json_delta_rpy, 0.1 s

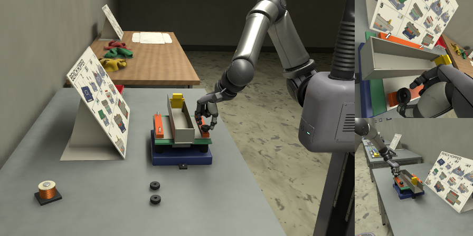R 418 -40 120, 0 1 -100, 59 -81 -1, 19, tips 12 17 104, 13 62 105, 5 36 62, -8 34 55. Base. Camera 612 885 522, -11 -92 -38, -99 10 4

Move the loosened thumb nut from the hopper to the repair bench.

{"arm": {"position": {"x": 1.4, "y": 0.8, "z": -2.2}, "rotation": {"roll": 0.0, "pitch": -0.1, "yaw": -7.5}}}
